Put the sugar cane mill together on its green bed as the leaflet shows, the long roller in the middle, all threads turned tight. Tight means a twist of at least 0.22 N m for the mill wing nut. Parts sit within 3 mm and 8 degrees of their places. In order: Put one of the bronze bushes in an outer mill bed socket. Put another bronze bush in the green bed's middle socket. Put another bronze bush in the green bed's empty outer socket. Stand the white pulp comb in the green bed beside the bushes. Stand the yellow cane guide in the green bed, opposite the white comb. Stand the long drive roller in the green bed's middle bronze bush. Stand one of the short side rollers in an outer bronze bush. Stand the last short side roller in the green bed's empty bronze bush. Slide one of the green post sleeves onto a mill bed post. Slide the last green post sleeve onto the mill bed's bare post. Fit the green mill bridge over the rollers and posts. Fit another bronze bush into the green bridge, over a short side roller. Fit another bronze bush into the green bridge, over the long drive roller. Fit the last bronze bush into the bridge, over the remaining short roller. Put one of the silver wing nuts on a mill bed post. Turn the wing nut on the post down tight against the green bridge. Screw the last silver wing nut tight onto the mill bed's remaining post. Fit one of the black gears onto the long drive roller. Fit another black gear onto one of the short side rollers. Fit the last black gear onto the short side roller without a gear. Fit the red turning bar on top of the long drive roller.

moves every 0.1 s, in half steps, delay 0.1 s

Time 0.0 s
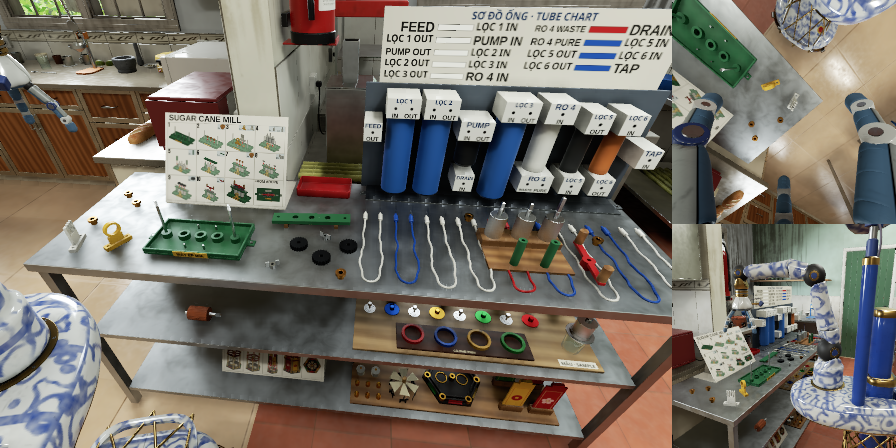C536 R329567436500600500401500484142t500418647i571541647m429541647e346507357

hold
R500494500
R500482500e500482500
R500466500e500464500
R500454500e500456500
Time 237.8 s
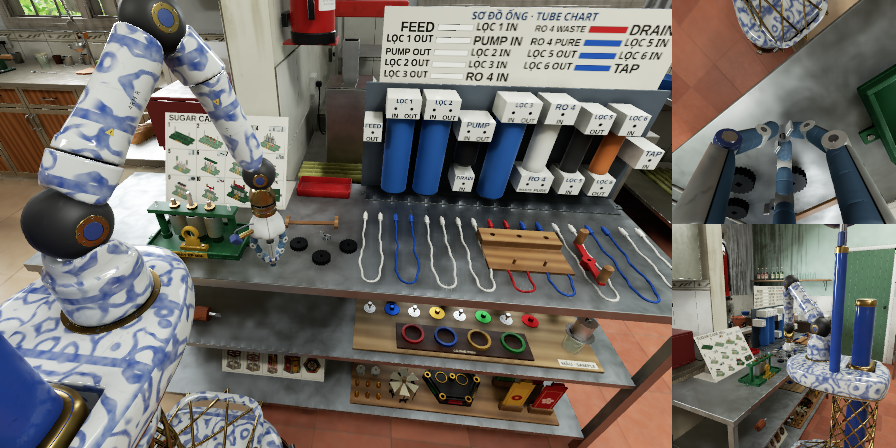C536 R455650423500600500470500595012t500485647i512507647m489507646e426513410

Rt500514493
R500500500
R500498500
R500496500
R500490500
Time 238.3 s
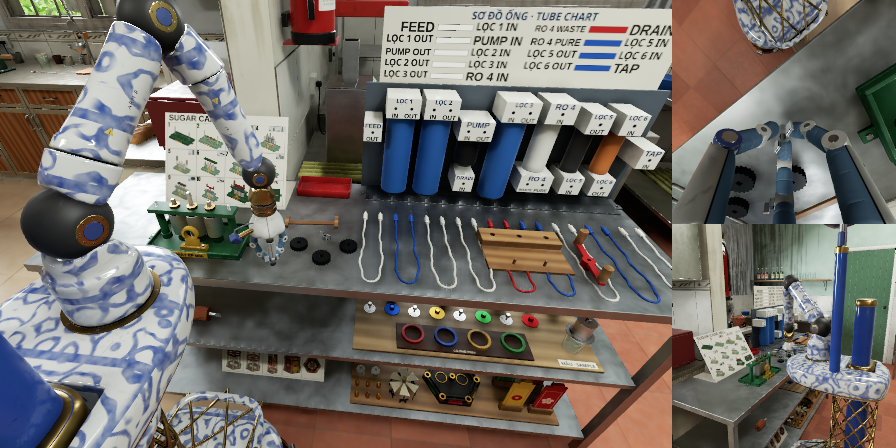C536 R455649423500600500470500595012t500485647i511507647m489507646e426513410

R499472501
R496452501
R489426503
R482406507500498500500
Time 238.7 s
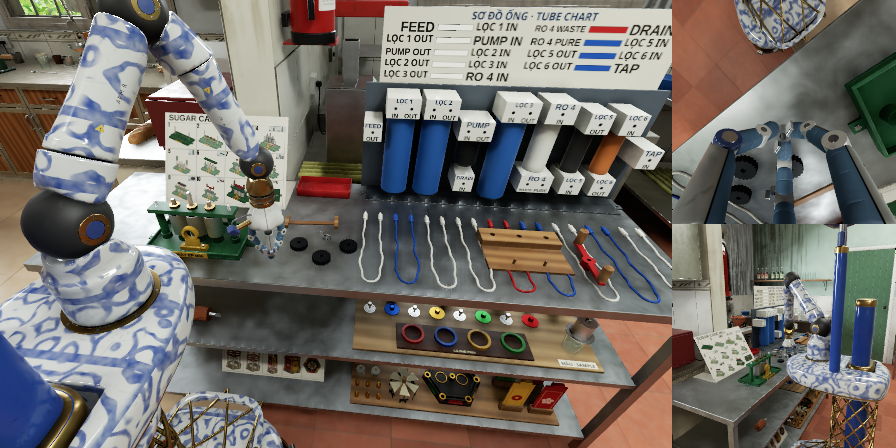C536 R455642423500600500470500595012t500485647i511507647m489507646e422509407

R465394513
R446392520499496501500i483489489
R425404527
R410422534499496501500
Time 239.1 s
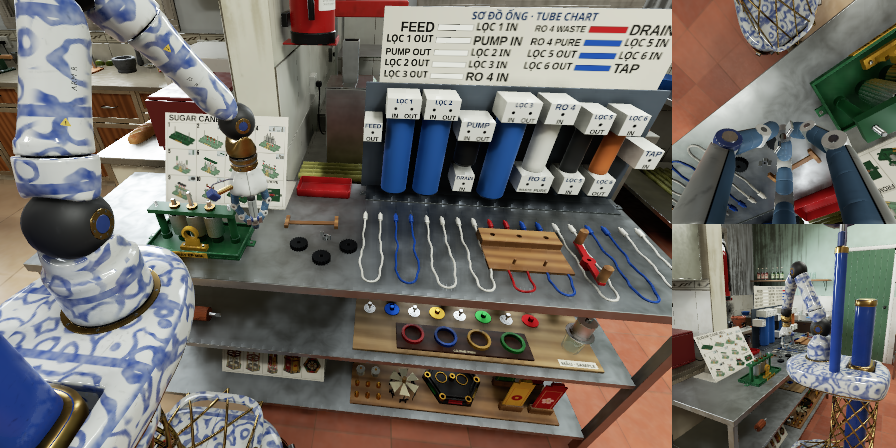C536 R446619427500600501468499595012t500485647i511507647m489507646e407497393

R396442540499496501500
R388460544499496501500
R383478544499494501500
R379490546500494503500
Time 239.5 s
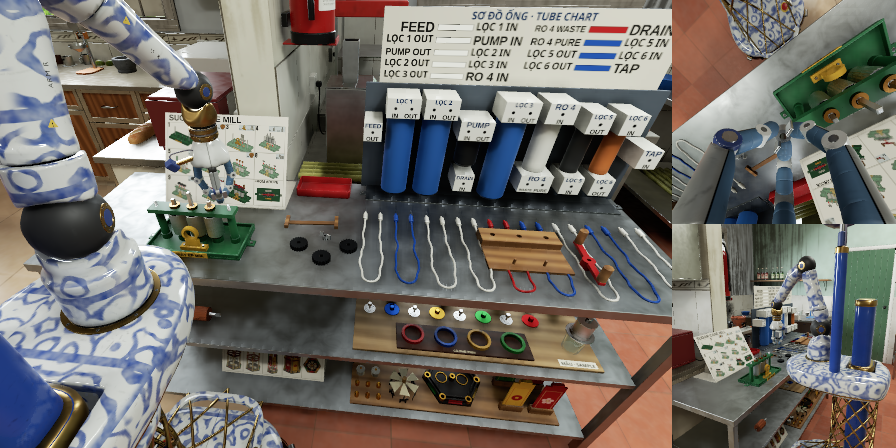C536 R423608435500600500465500594012t500485647i511507647m489507646e399492379

R379496546
R377500547500496503500
R376506546500496503500e453512533
R379514546500496503500e448516536
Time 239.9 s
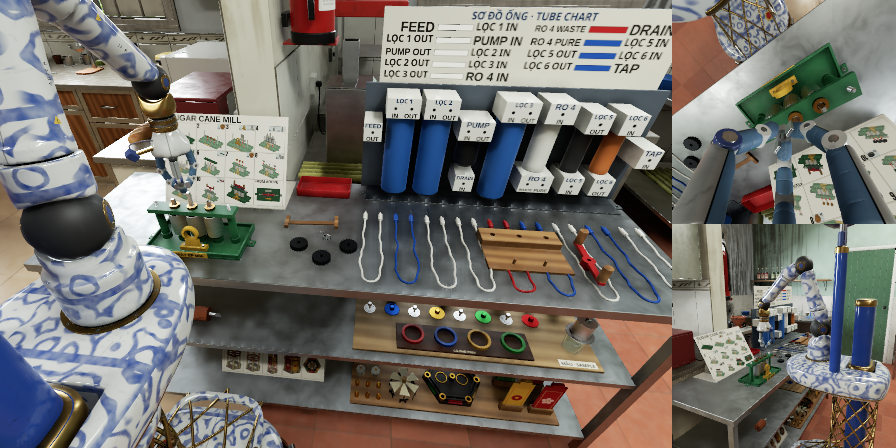C536 R397607444500600499462500592012t500485647i511507647m489507646e392492381

R390528540501496504500e449522543
R407540534e454526544
R438546523501498501500
R469546511501498501500
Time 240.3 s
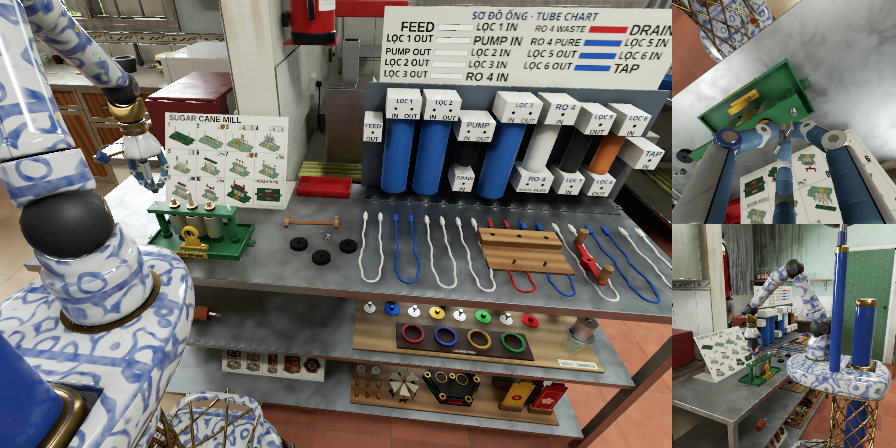C536 R375613452499600499460500592012t500485647i511507647m489507646e381497390

R487532504
R496516501
Ri484488489
hold
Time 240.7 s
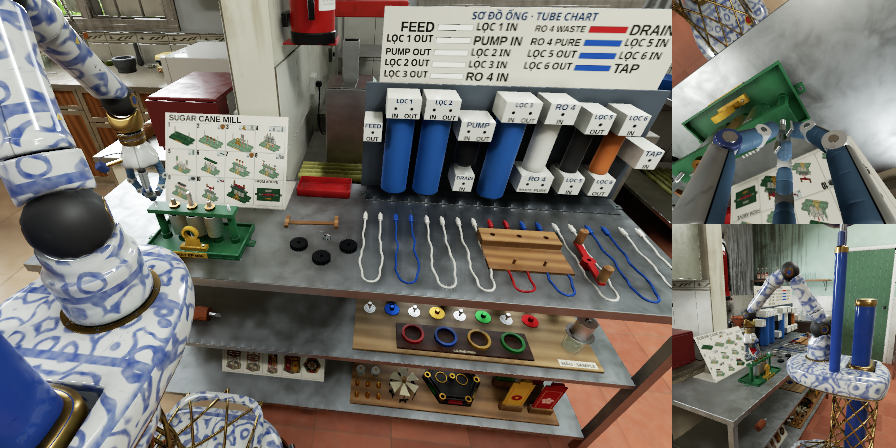C536 R372619453498600499460500592012t500485647i511507647m489507646e377500395

hold
hold
R500500500
hold
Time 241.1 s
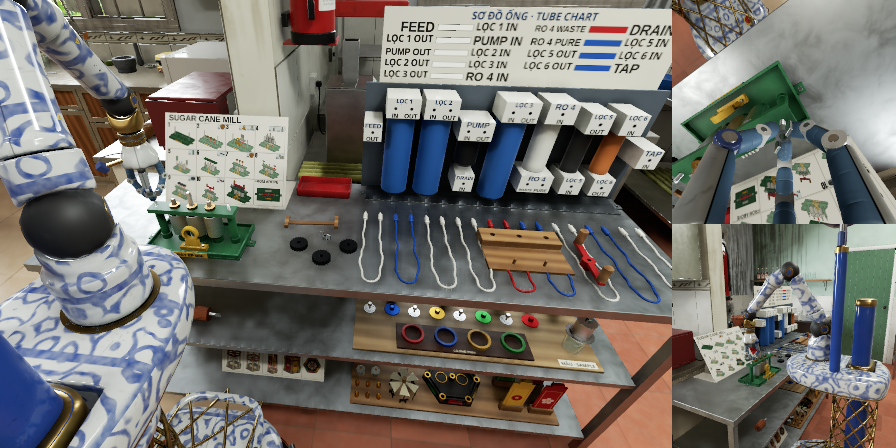C536 R372619453498600500460499591012t500485647i512506647m489507646e377500395

hold
R500502500499500499500i483490490
R500506500497500497500
R500510500497500497500
R501512499
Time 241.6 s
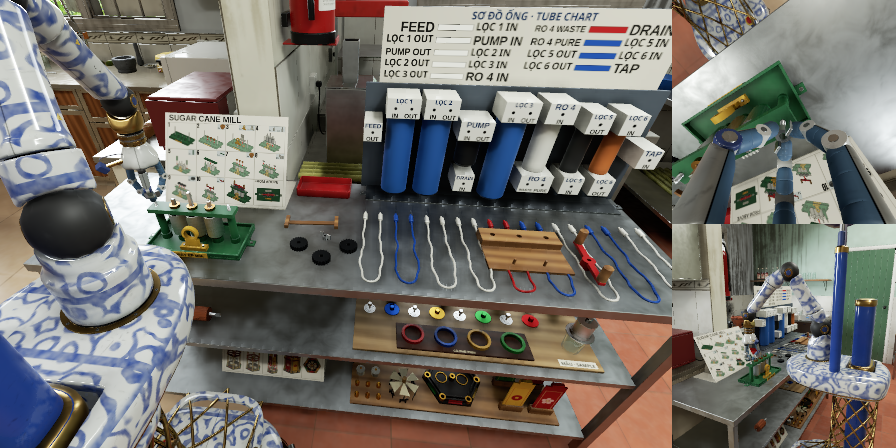C536 R372620453499600499460501592012t500485647i512507647m489508646e377501396

R503514500499500499500
R501514501
R500510500
R500508500500504500500
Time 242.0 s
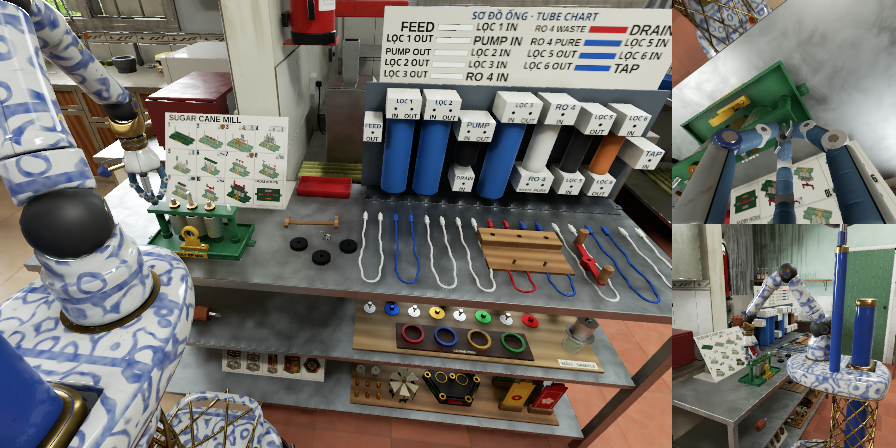C536 R373623453500600497460502591012t500485647i512507647m489507646e376502398

R500504500500522500500
R500500500500546500500
R501500501503572500500
R503500500503586500500t500510495i487495493m509491494
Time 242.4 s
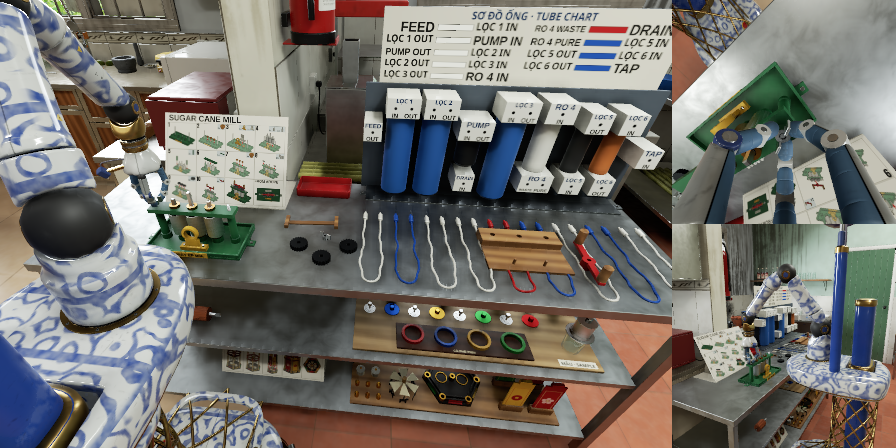C536 R372624453500600497476503597012t500485647i512505647m489508646e374503398

R503500500501578501500t500511494i485494492m510490493
R501500501500558500500t501513494i484493491m512489492
R500500500500532500500t501514493i482492490m513488491
Rt501513494i485494492m511490493
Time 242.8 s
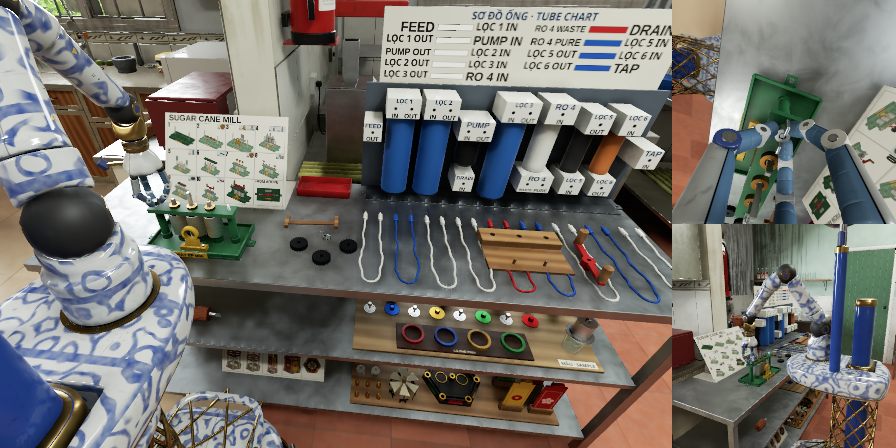C536 R373624453499600499531502595012t500484647i512505647m489508646e371503397

R500500500500502500500t501510495i487496494m509491494
hold
hold
Rt500508497i490496496m507493496
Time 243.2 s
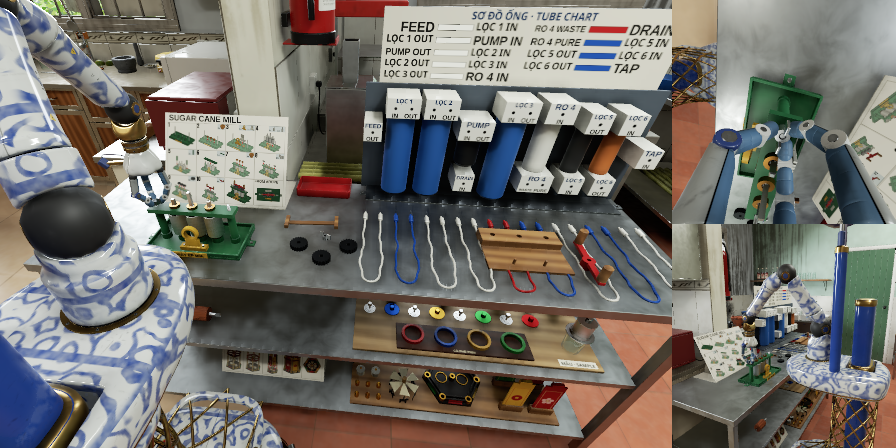C536 R373624453499600499536502593013t500484647i512506647m489508646e371503397

Rt500503499i497499499m502498499
Rt500499500i501500500m499500500
Rt500499500m499501500
Rt500498500i501501500m498501500
Rt500498500i502501500m498501500
Rt500494499i506504499m494503499
Rt500490500i511507500m489505500
Rt500488500i512508500m487506500
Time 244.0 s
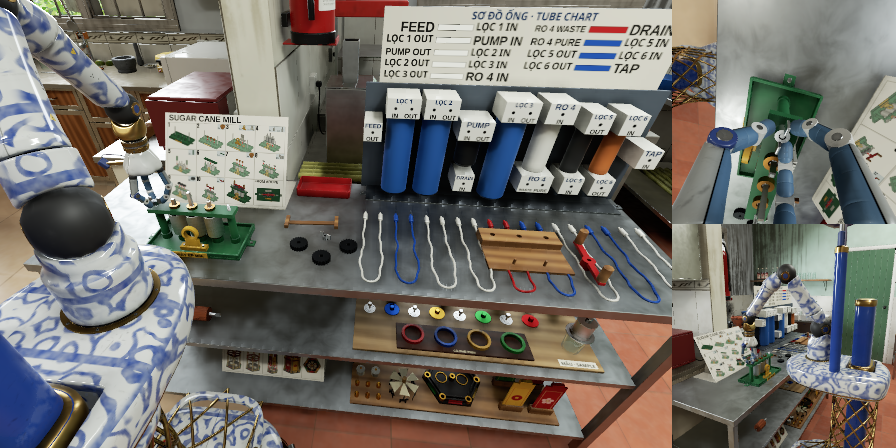C536 R373624453499600499536502593023t500479647i516508647m484511646e371504397

Rt500492500
Rm495502500
hold
hold
R497498500
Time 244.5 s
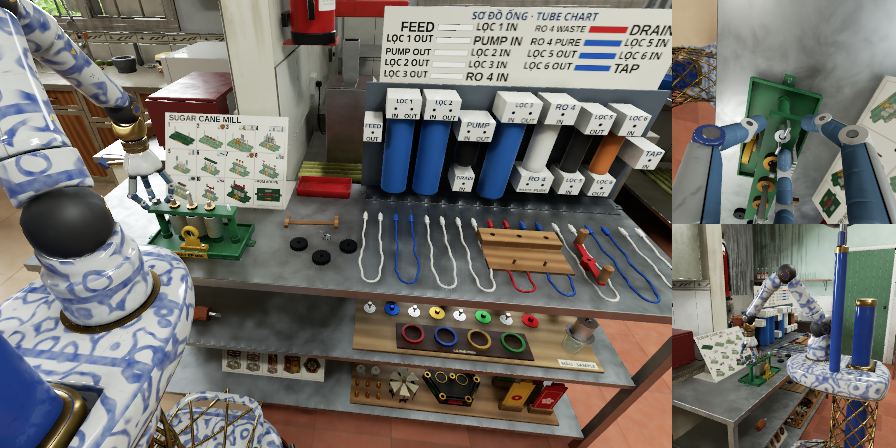C536 R373624453499600499536502593046t500469647i527515647m473516646e371504397

R494496500
R492496500501500499500
R492496500
R490494499501500499500
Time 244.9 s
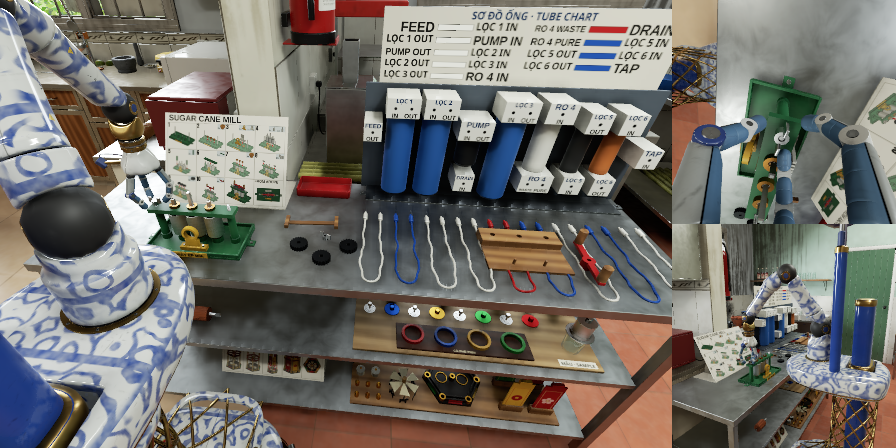C536 R371624453499600499536501593046t500469647i527515647m473516646e370503396

R492494497501500499500
R493496493501500499500
R493496487501500499500
R493498482
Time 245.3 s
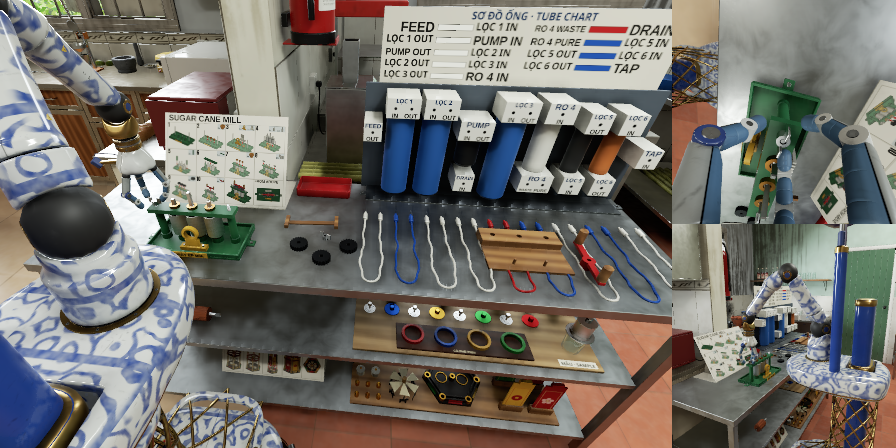C536 R370623452500600500536500593047t500469647i527515647m473517647e369503395

R491500477
R486500480m501496500
R480500483m501495500
R474500489m502493499e484502490
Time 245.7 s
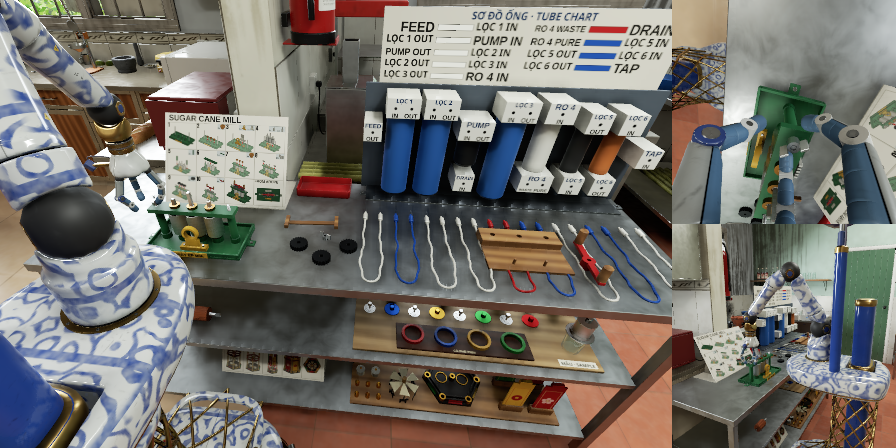C536 R367623448501600501536499593049t500469647i527515647m471520647e369501392

R470500496
R469500506m505493498
R472500514
R479500524m507497498
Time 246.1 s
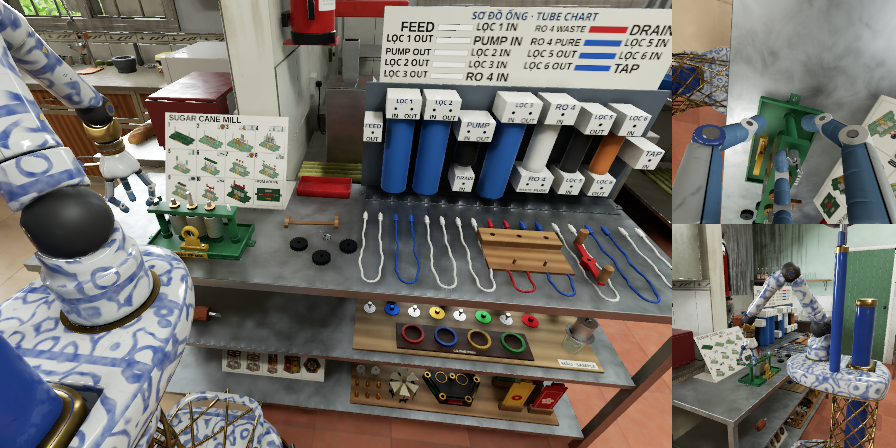C536 R361623448501600500536499593048t500469647i527515647m469513647e366502391

R490500530
R503500531
R514500528
R521500521
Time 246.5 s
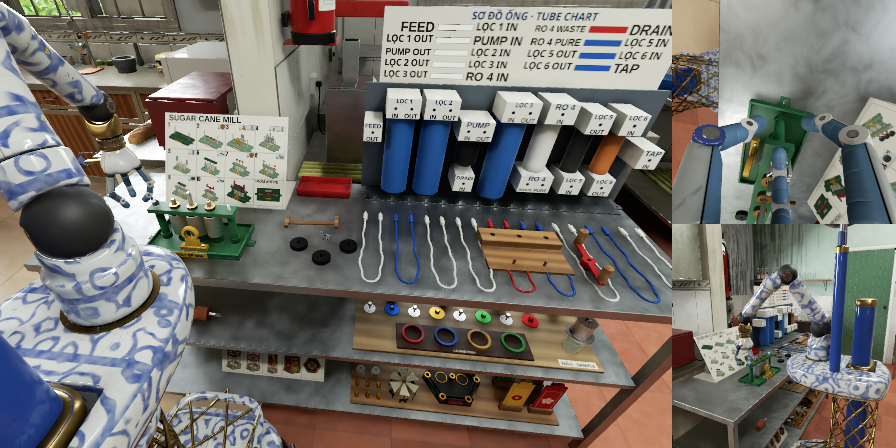C536 R360623454501600500536500593044t500469647i527515647m475508645e364505394

R527500515m500506501
R530502507m498508502
R530502498m496510503
R527502490m495511503
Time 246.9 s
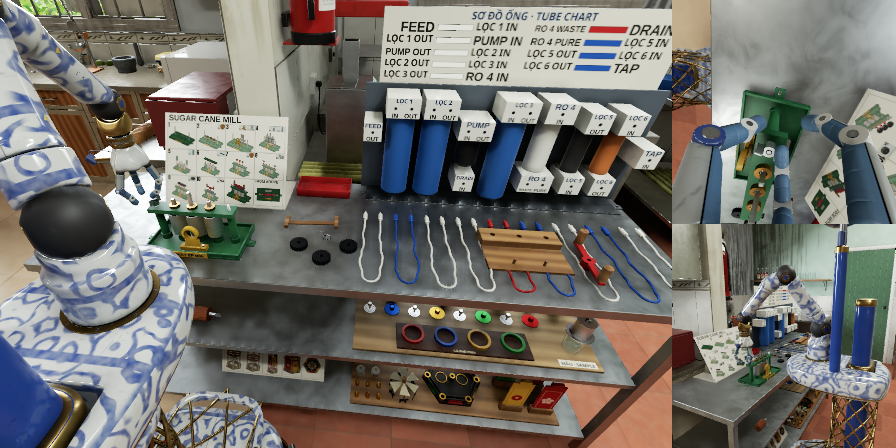C536 R365622456501600500536499593041t500469647i527515647m479510644e366505396

R524502484m493509503
R517500480m492506502
R510500476m494503501
R501500473m495502501
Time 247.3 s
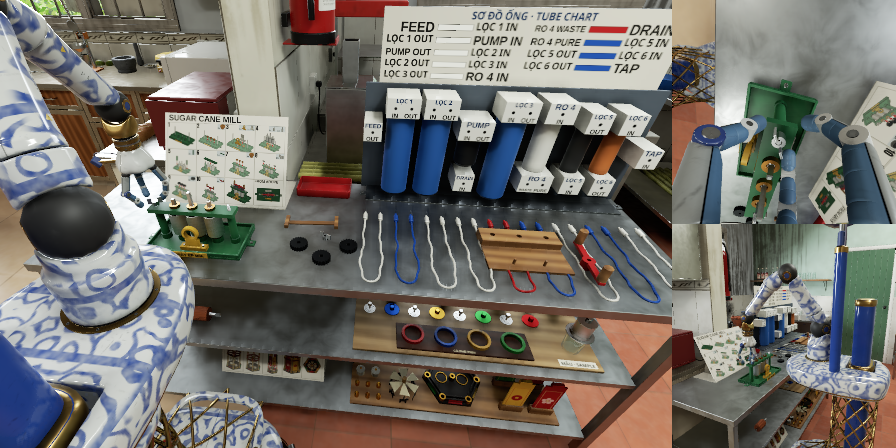C536 R369623453500600501536499593048t500469647i527515647m475521647e368503395

R493500476m495498501
R484500479m496495501
R479500482m497493500
R476500487m500492499
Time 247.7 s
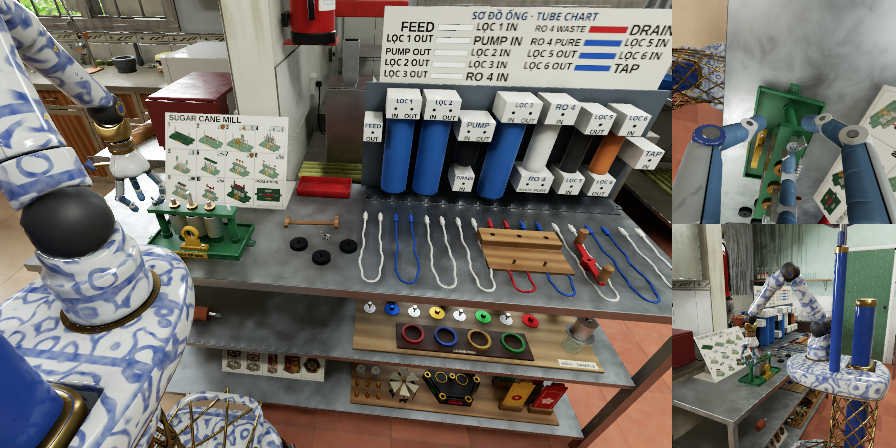C536 R367623448501600501536499593051t500469647i527515647m470524648e369502392

R473500496m503492499
R470500504m505490498
R470500513m507491498
R477500523m510493497
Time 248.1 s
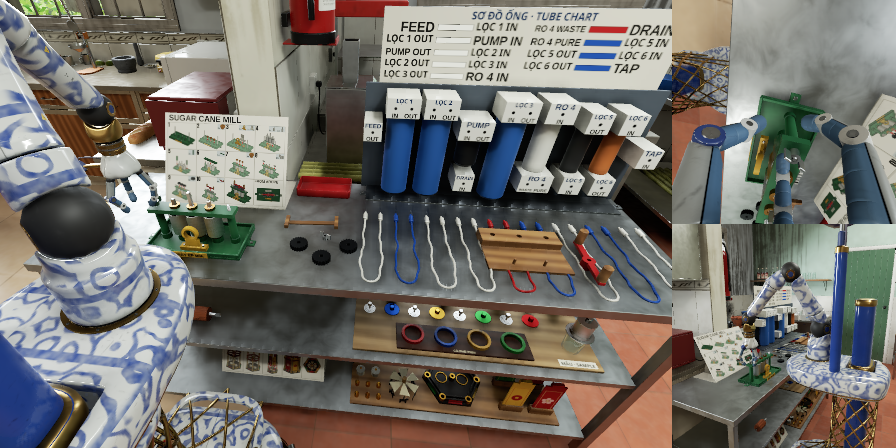C536 R362623448501600500536500593051t500469647i527515647m466517648e367502391

R487500530m510495498
R499500533m508497498
R510500530m507502499
R520500523m505505500
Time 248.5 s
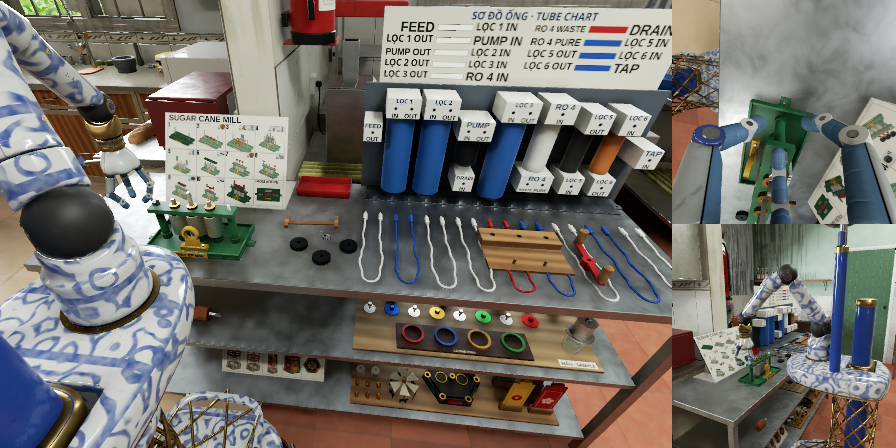C536 R360623453501600500536500593044t500469647i527515647m474507645e364505394

R526500517m502508501
R528502508m498507502
R528502500m496509502e507498501
R528502491m494509503e507496496
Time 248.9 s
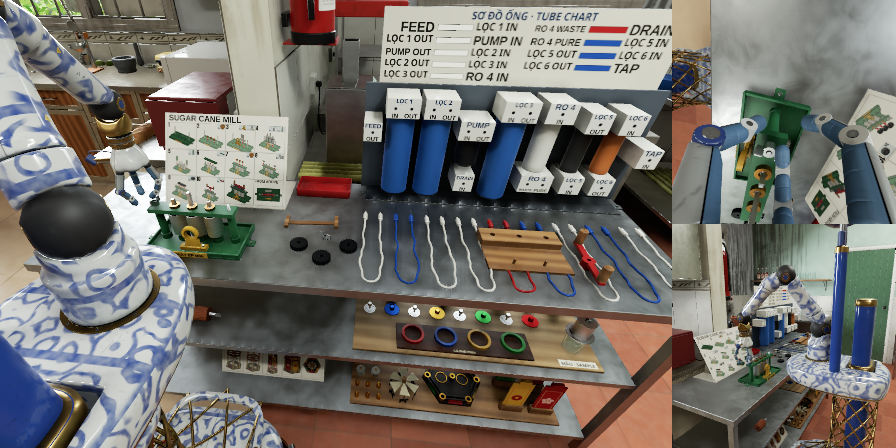C536 R365623456501600500536499593041t500469647i527515647m480510644e366505396

R525502486m492509503
R517500480m491506503
R510500476m493503502
R504500479m495501501
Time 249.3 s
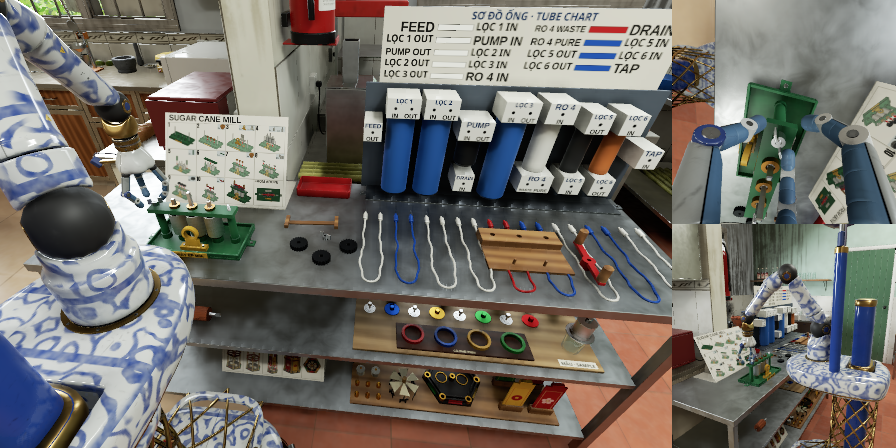C536 R369623453500600501536499593047t500469647i527515647m475520647e368504395

R499500484
hold
Rm496495500
Rm496493500
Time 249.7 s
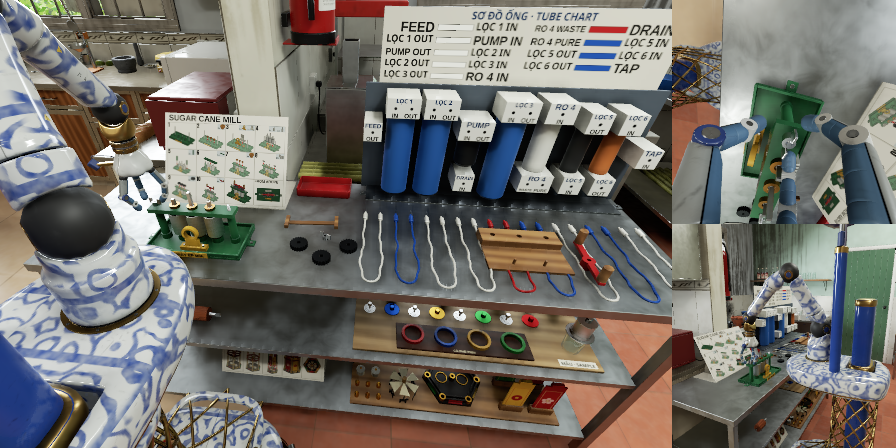C536 R369623450501600501536499593049t500469647i527515647m473523647e369502393

Rm498495500
Rm498494499
R500500497m499493499
R497500494m499492499
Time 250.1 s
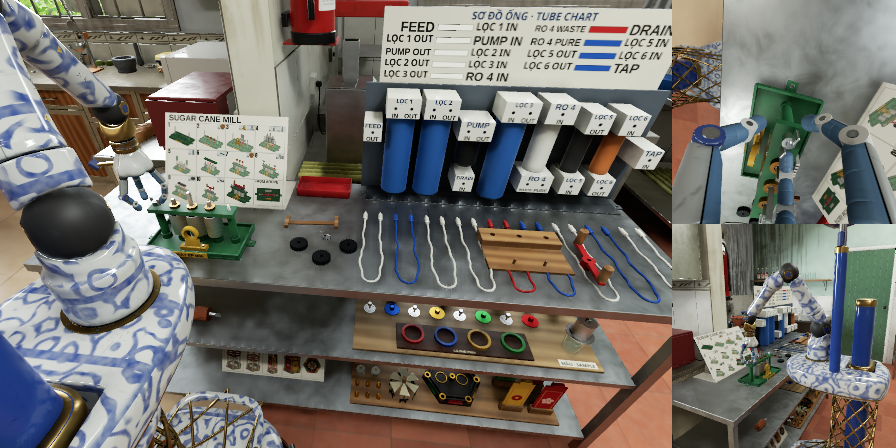C536 R369623450501600500536499593049t500469647i527515647m471519647e369502393

R493498490m500493499
R489498486m501494499
R483500483m502494499
R476500487
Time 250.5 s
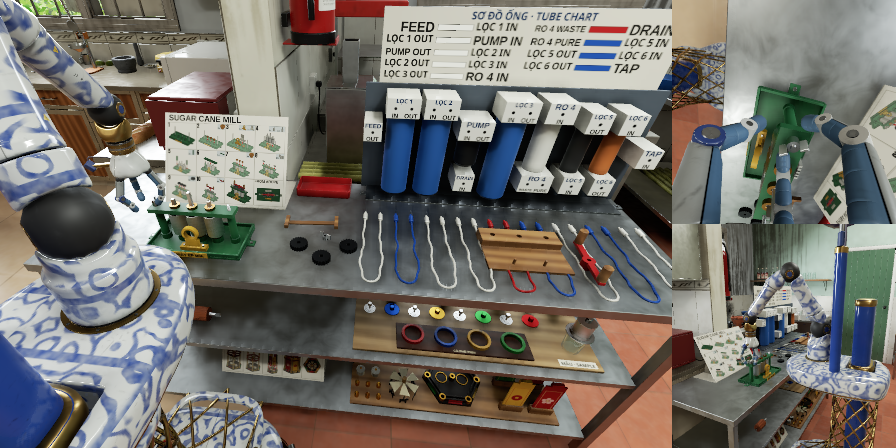C536 R367623448501600500536499593049t500469647i527515647m470516647e368502392

R472500494m504495499
R472500506m505497499
R472500514m506497499
R479500524
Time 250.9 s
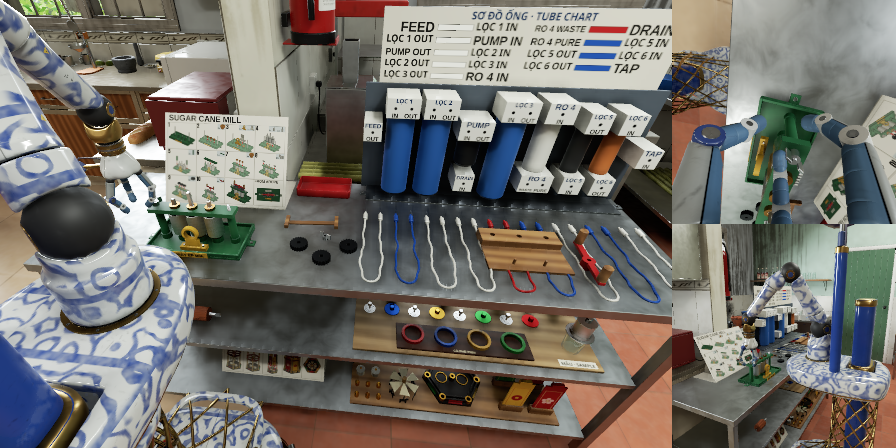C536 R362623448501600500536500593048t500469647i527515647m469511647e366502391

R489500528
R502500530
R511500528m504502500
R521500524m504505500
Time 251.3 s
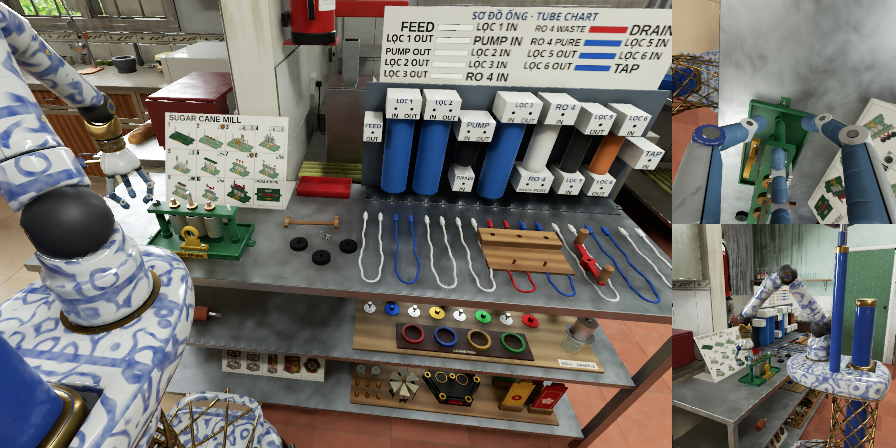C536 R360623453501600500536500593045t500469647i527515647m472507645e364505394

R527500518m502508501
R528502508m499510502
R530502498m497510502
R528502491m496511502
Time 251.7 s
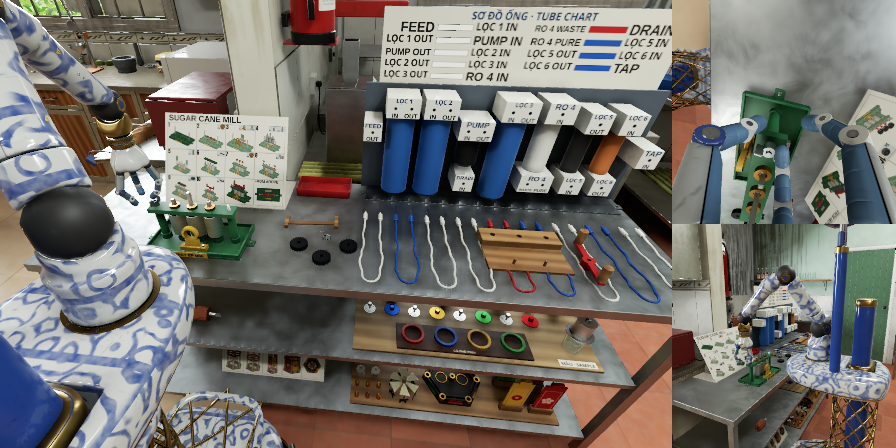C536 R365623456501600500536499593042t500469647i527515647m479511645e366505396

R525502486m494509502
R517500480m493506502
R510500476m495504501
R501500473m494500501
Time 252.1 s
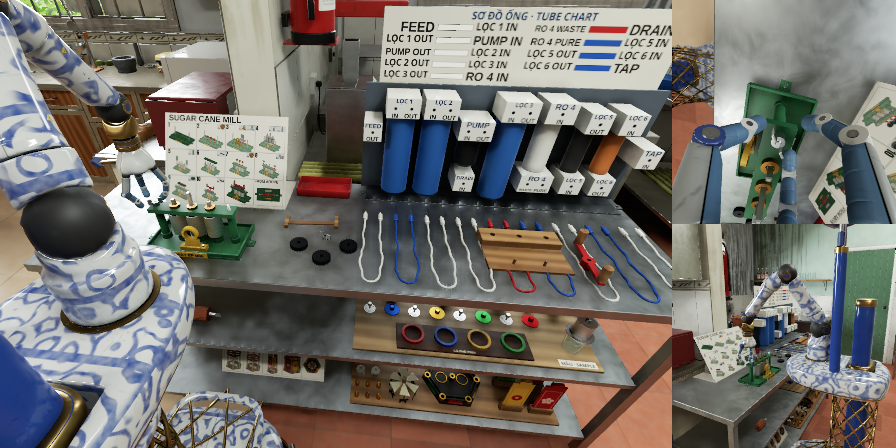C536 R369623453500600501536499593048t500469647i527515647m476522646e368504395

R494498475m494497501
R487500479m495494501
R482500482m497493500
R476500487m499492500
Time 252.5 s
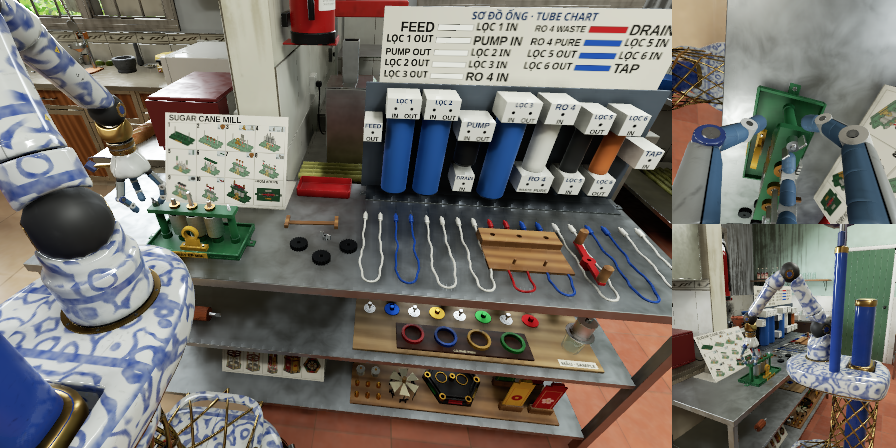C536 R367623448501600501536499593051t500469647i527515647m470524648e369502392

R472500494m502493499
R470500504m504491499
R470500513m507491498
R476500521m509493498
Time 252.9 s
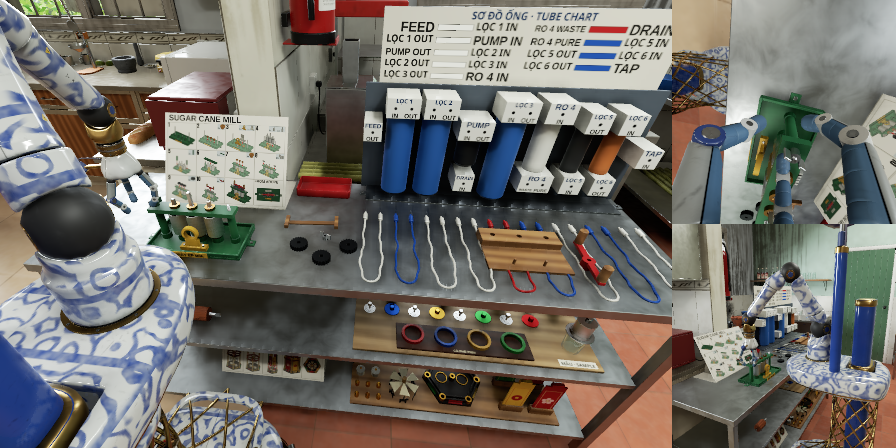C536 R362623448501600500536499593052t500469647i527515647m465517648e367502391

R483500528m510495497
R497500531m509497498e487514516
R510500530
R520500525
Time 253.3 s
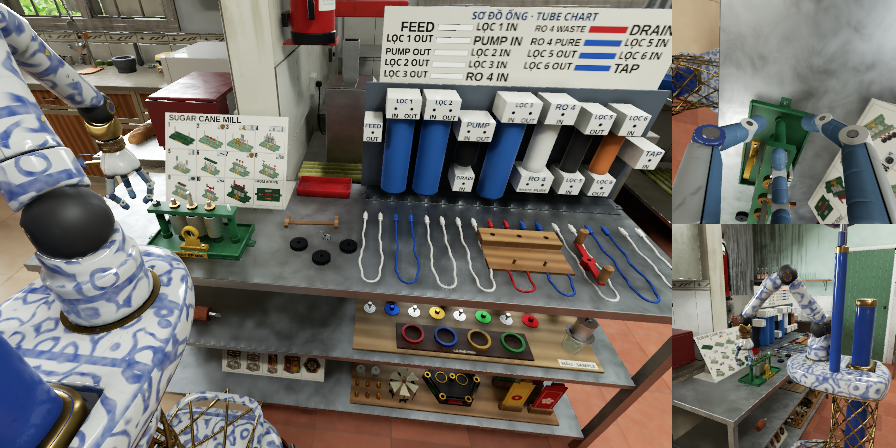C536 R360623453501600500536500593044t500469647i527515647m474507645e364505394

R526500517m501505501
R528502508m499507502
R530502501m496509502
R528502494m495511503
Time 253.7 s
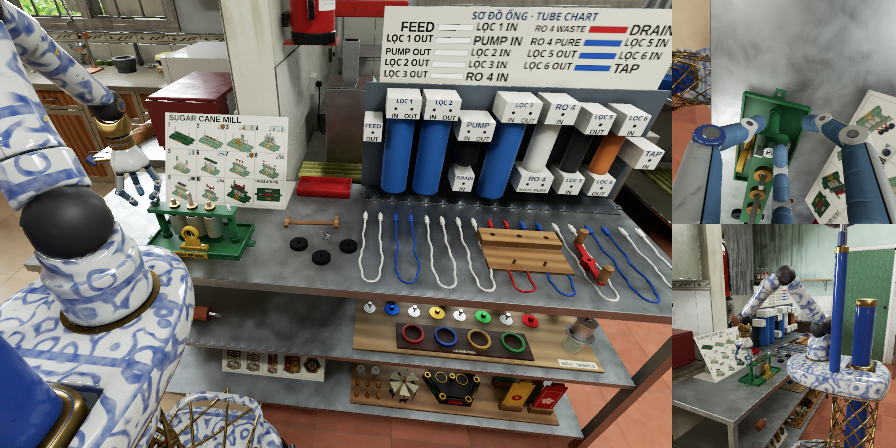C536 R364623456501600500536499593040t500469647i527515647m480508644e365506396

R525502486m493511503
R518500479m492509503
R511500477m492505502
R504500479m494503501
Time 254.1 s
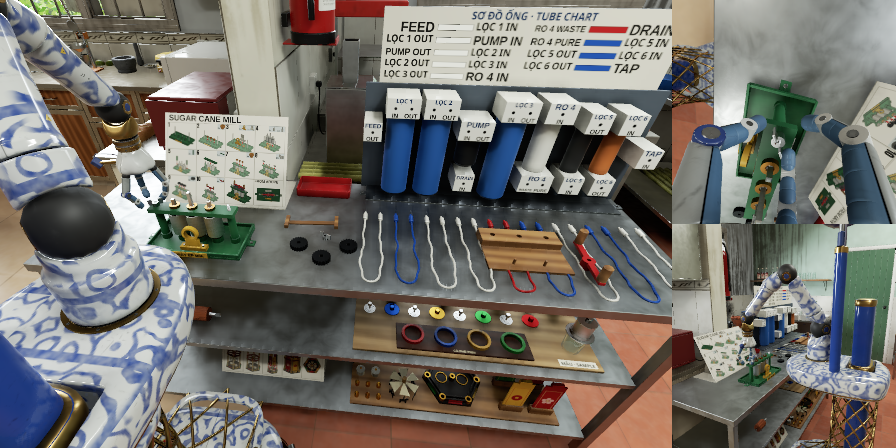C536 R369623453500600501536499593047t500469647i527515647m476521647e368504395

R499500484
R503500500m496499500
R509502514m496496500
R509502514m497495500
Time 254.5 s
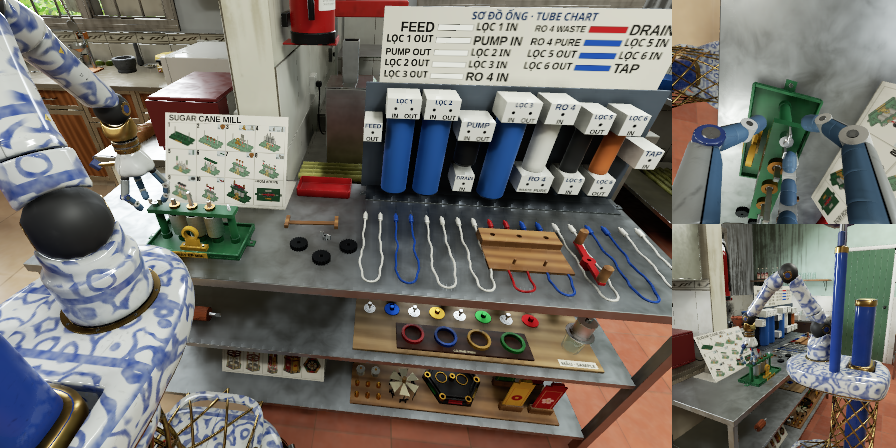C536 R370624452501600500536499593050t500469647i527515647m472523647e369503394

R504500507m500494500
Rm502495500
hold
hold
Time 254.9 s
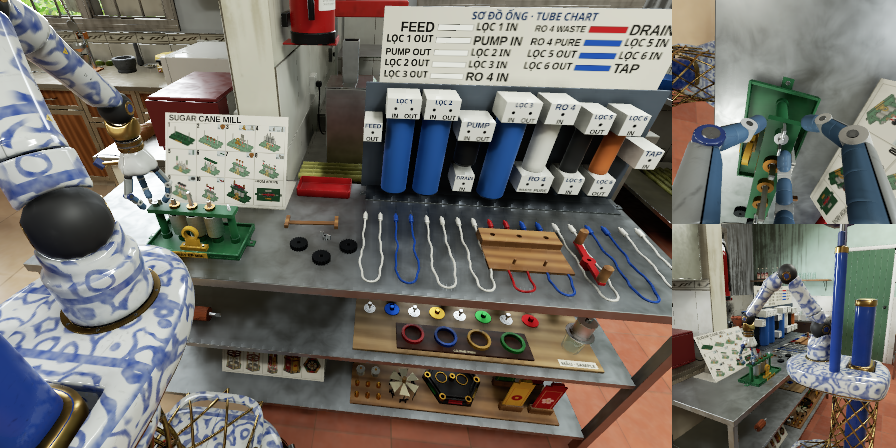C536 R370624453500600500536500593048t500469647i527515647m472517647e369504396

R504502499500486500500t500502500i497499500m503498500
R507504499500470500500t500508500i492496500m507496500
R508506500500464500500t500512500i489494500m512493500
R507506499500464500500t500512500i490494500
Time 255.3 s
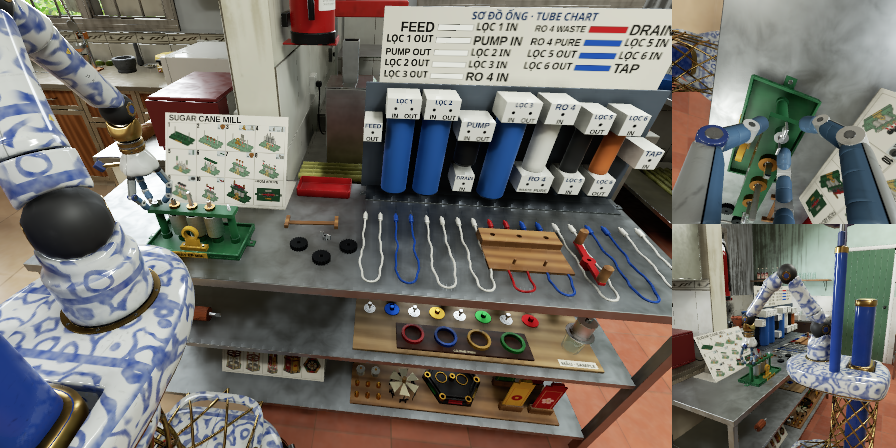C536 R371624453500600500522499598038t500473647i523513647m476514647e370503396

R508504497500468500500t500504498i494496497m507496497
R507502499500476500500t500501500i498498499m503498499
R503502500500486500500t500504500i496497500m505497500
Rt500503501i498498501m502499501
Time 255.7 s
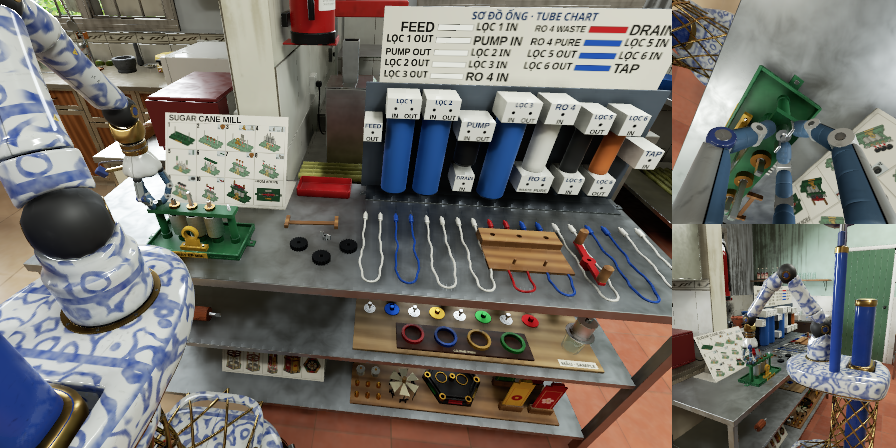C536 R373625453500600501501499600021t500481646i515509646m485509646e373503397

Rt500504500i496498500m504498500
R501502499t500499500i495497500m505497500
Rm501500500
Ri495496500
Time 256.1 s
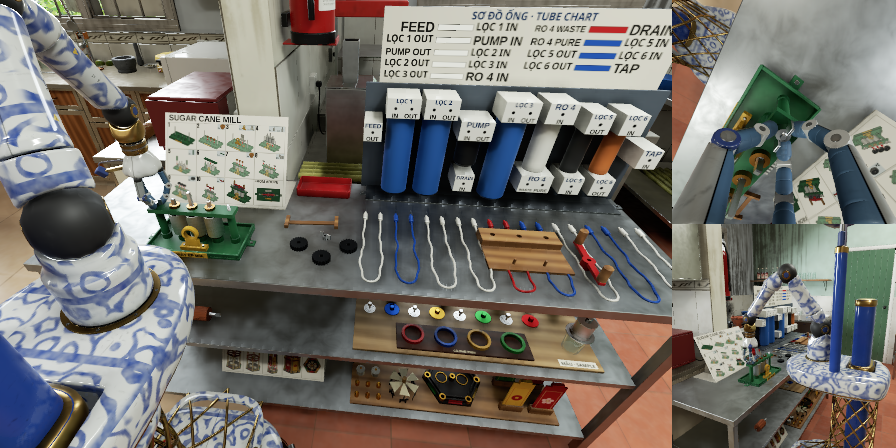C536 R373625453500600501500499600016t500482647i513508647m488507648e373503397

Rt500504498i495497497m505497497
Rt500510496i488493493m513493493
R503504497499500499500t500515493i482489487m520489488
R501502499499504499500t500515493i481488487m521488487
R501502499500520500500
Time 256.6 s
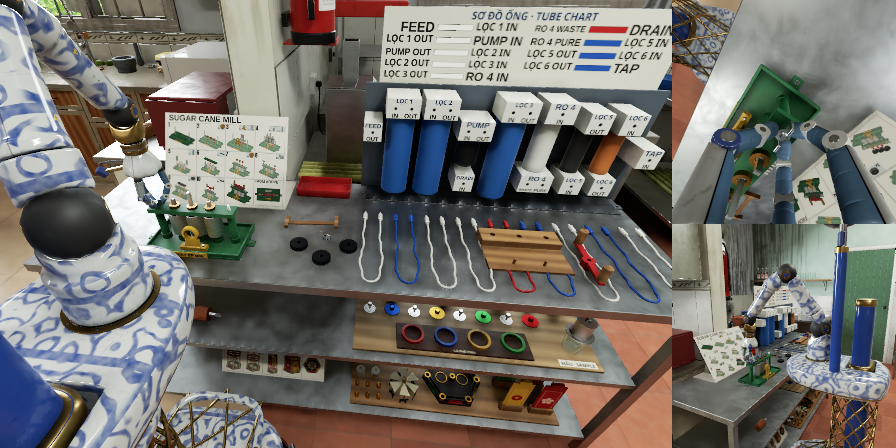C536 R373625453500600501500499600012t500485646i511508647m489506646e373503397

R500502497500538500500m519489488
R500502497500558500500
R500502497500574500500i480491488
R500502497500582500500e469510494
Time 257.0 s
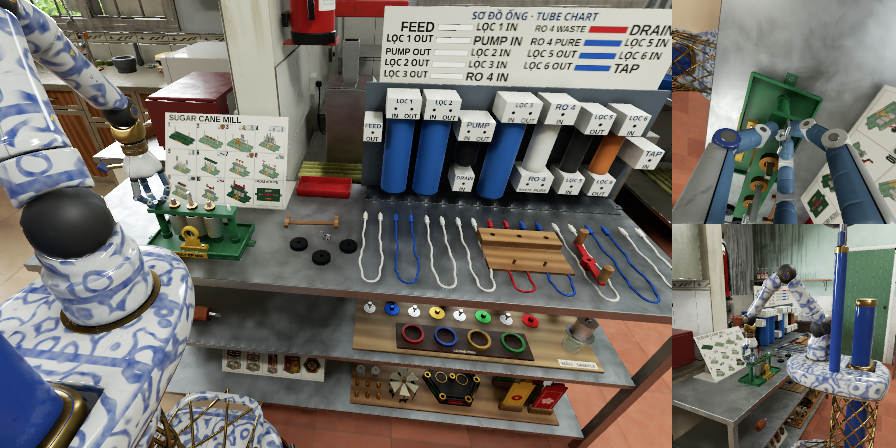C536 R373625453500600501533499594012t500485646i513505646m491509646e371503397

R500502497500584500500i478494488m515484488
R499502499500582500500m513482488
R499500499501582501500i478495488m510481489
R499500499501582501500i478496489m510480490
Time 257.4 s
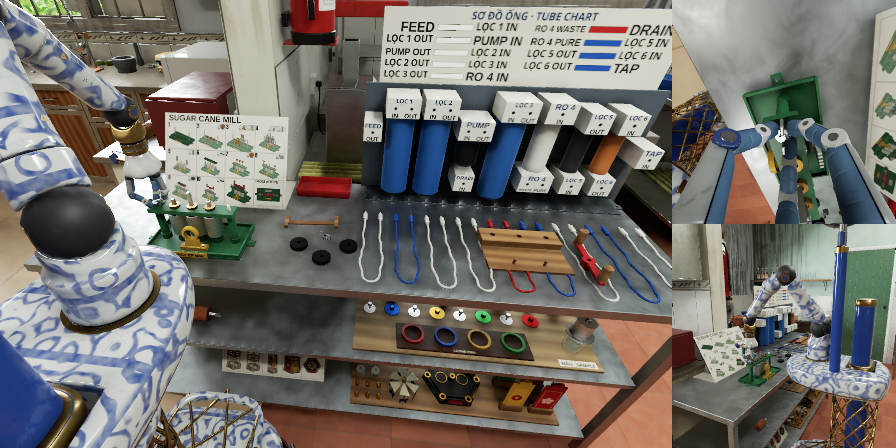C536 R373625453500600500581500558011t500485646i513504646m495511645e365505396

R499500499500584500500t501514493i477496488m509479489
R499500499501584499500
R499500499501580499500t501515492i479495488m508477489e463516492
R497500500501568501500
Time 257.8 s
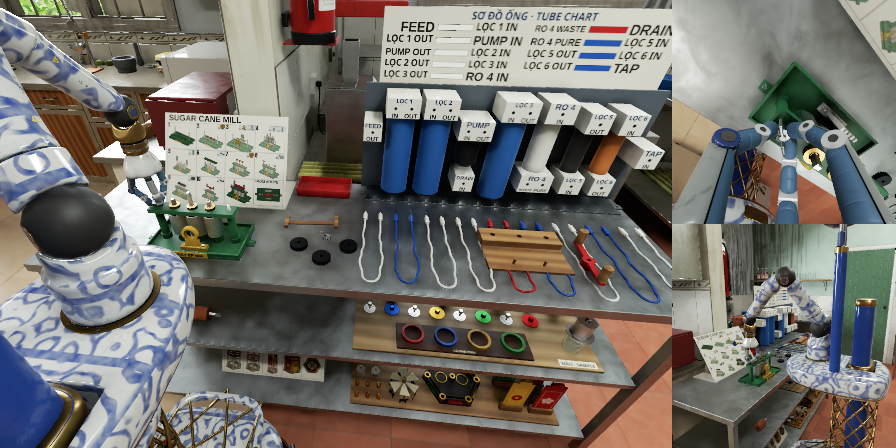C536 R373626453500600500600500502011t500484646i511506646m496512645e360508394

R497500500500552500500t501515492i480495489m505475490
R497500497500530500500t501515493i482497491m505474490
R494500497501512499500t501516492i483498491
Rt501516492i482499491
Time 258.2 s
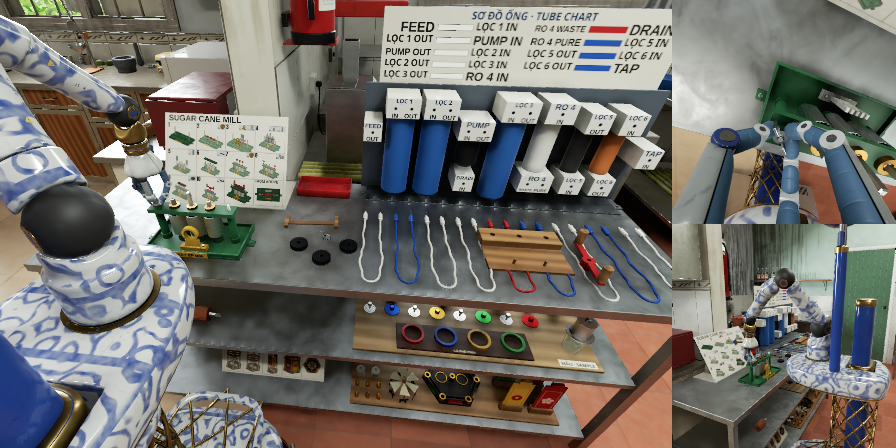C536 R374626453500600500596500472011t500484646i509504645m497512644e356510394

Rt501516492
R494500497499500499500t501512494i486499493m506481493
R494500497499484499500t500504498i495499498m502495498
R494500497499466499500t500499500i501500500m499500500
